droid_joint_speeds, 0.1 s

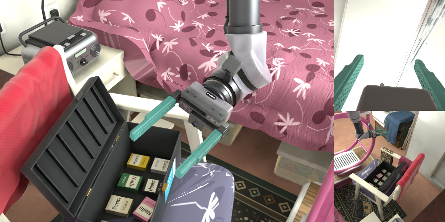R joints 120 72 7 129 48 85 -56, 338 -423 896, 99 -10 -9, 8 97 -23, 80. Camera 612 -212 1269, -62 -44 -65, -57 82 -1

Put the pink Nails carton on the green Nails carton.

[-0.01, -0.02, 0.00, 0.02, 0.01, -0.01, 0.00, 0.28]
